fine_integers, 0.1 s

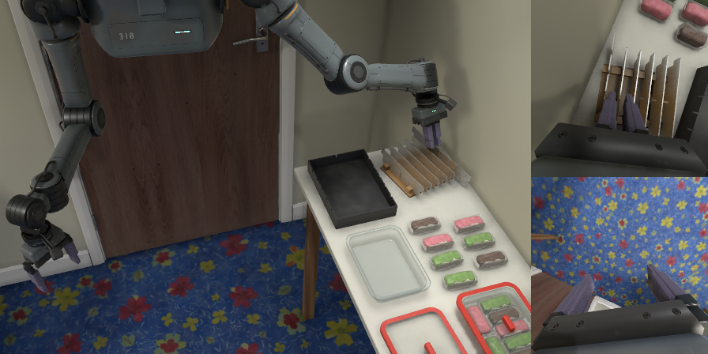R 441 -296 150, 7 11 -99, 73 -68 -2, 94. L 37 784 95, 42 16 -90, 37 -93 1, 16. Base. Camera 1463 115 1429, -71 7 -70, 11 99 -1
44098,-29577,15035,-28092,-12185,-1724,9400,3723,78368,9515,-29304,-5615,-6907,1586,0,0,0

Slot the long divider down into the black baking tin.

44082,-29572,15020,-28099,-12188,-1717,9400,2197,80285,9140,-29258,-5724,-6781,1586,-4,-1,-5
